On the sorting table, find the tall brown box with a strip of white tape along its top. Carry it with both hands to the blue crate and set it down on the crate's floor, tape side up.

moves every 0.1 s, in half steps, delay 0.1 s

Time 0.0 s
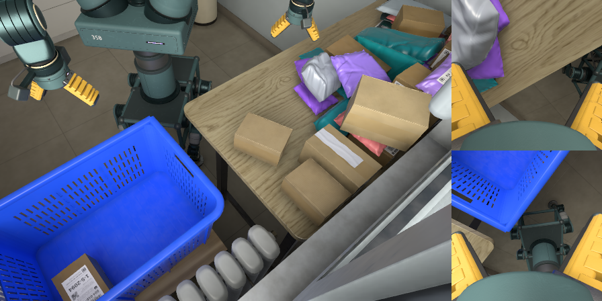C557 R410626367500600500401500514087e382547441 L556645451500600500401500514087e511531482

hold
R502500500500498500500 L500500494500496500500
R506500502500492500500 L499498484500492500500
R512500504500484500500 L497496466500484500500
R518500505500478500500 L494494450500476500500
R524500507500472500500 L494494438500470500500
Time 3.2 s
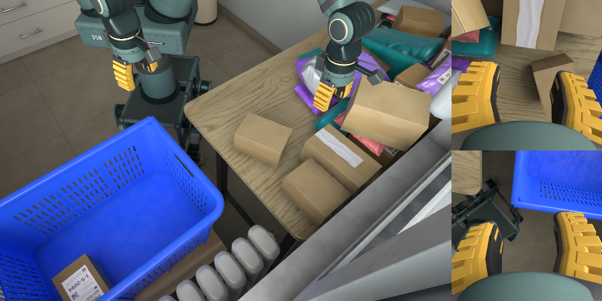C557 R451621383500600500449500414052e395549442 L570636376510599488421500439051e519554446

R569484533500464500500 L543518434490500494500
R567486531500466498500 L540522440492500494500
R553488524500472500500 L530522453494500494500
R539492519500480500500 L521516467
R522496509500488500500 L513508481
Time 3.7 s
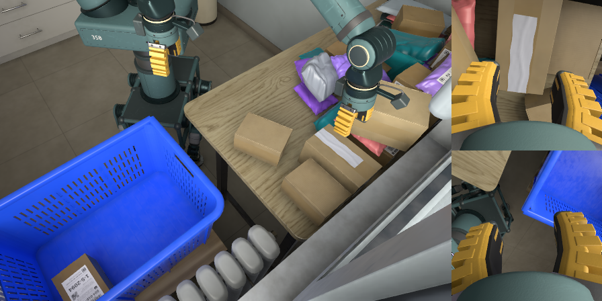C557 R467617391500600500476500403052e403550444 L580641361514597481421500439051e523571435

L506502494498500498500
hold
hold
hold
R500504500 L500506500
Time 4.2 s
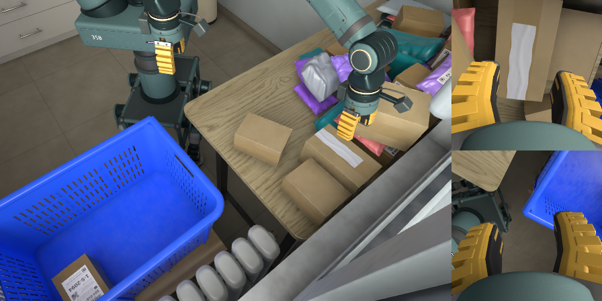C557 R469617392500600500479500402052e405551444 L581642359515597480421500439051e523575434

R500516500e498518500 L500518500e504518502
R500534500e498536500 L500534500e504536502
R500550500e500548500 L500550500e502548500
R500556500e500548498 L500556498e500550498
R500554502e500546498 L500554500e500548498
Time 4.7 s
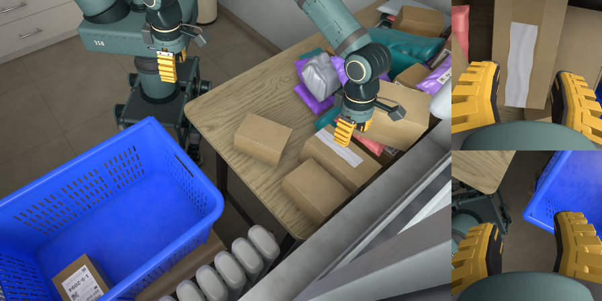C557 R469625392500600500479500402052e405557444 L581650359515597481421500438051e524581434

R500544500e500542500 L500544500e500542500
R500538500e500540502 L500538500e500540502
R500540500e500542500 L500540500e500542502
R500536500e500542502 L500536500e500540502
R500524500e498532502 L500524500e498530502
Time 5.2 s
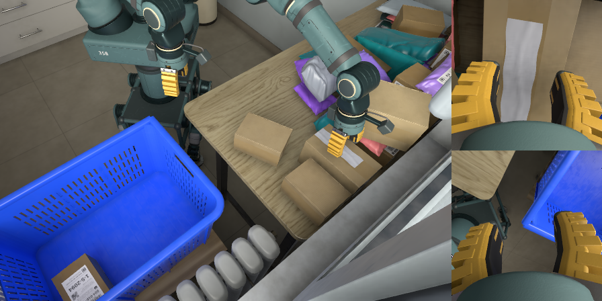C557 R469637392500600500479500402052e405568444 L581662359515597480421500439051e524592434

hold
hold
hold
hold
hold
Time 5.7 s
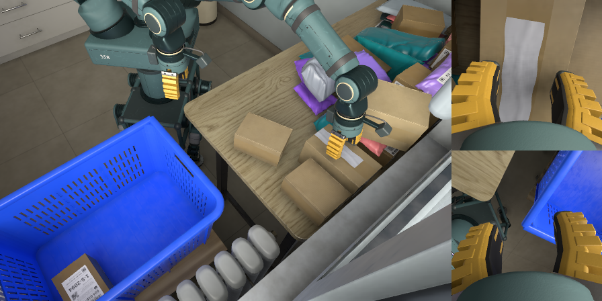C557 R469638392500600500479500402052e405572444 L581663359515597480421500439051e524596434

L500502500
L500506500
L500510500
L500510500
L500510500500498502500
L500510500
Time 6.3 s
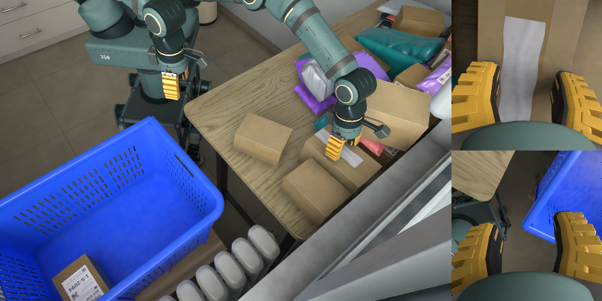C557 R469639392500600500479500402052e405572444 L581665359515597480421500439051e524597434

L500510500
L500508500
hold
L500504500502500500500
hold
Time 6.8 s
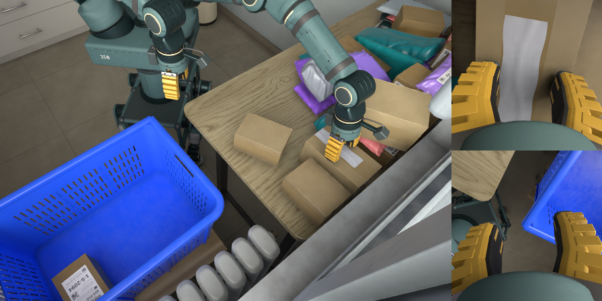C557 R469638392500600500479500402052e405572444 L581666359515597481422500438051e524598434

hold
L502504500500500500497
L500508502
L498510506500502500500
L493512516
